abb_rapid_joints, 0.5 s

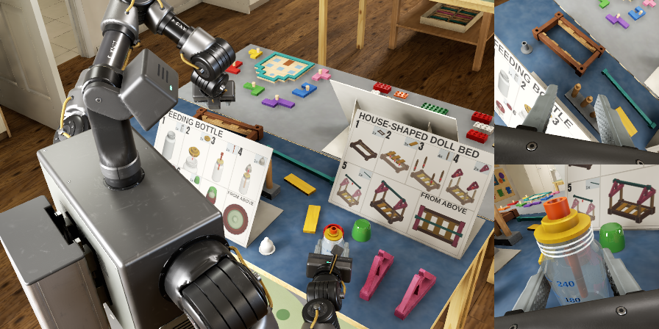R joints 12 8 -40 83 -6 -8 -166, 567 20 72, 74 65 -19, 66 -75 0, 59. L joints 129 38 -143 124 -79 -20 40, 510 453 348, 39 54 -74, 80 -60 -2, 48. Torso joints 794. Base. Camera -191 -753 1197, 43 66 -61, 81 -58 -6
T_ROB_R: MoveAbsJ [12.3,8.2,-39.6,82.7,-5.9,-7.5,-166.2], vmax, fine, tool0;
T_ROB_R: g_MoveTo 58.9;
T_ROB_L: MoveAbsJ [128.9,37.8,-142.8,123.5,-79.2,-20.4,40.0], vmax, fine, tool0;
T_ROB_L: g_MoveTo 47.8;
Set_torso [794.5];
Set_base [0.0,0.0,0.0];

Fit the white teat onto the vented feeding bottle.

T_ROB_R: MoveAbsJ [11.9,7.7,-40.1,83.4,-5.1,-8.4,-167.3], vmax, fine, tool0;
T_ROB_R: g_MoveTo 44.8;
T_ROB_L: MoveAbsJ [128.9,19.0,-139.6,129.3,-74.2,-11.7,56.9], vmax, fine, tool0;
